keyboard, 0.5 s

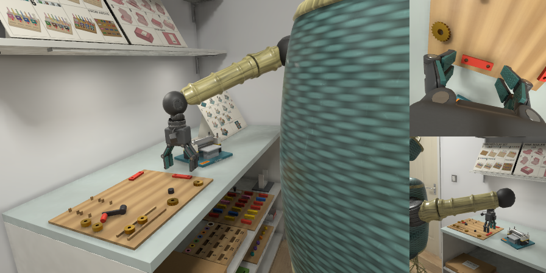R -112 342 954, 0 100 0, -92 0 40, 92. Base. Camera 395, -2 24 97, 100 7 0

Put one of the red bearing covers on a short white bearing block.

> d1 f24 s1
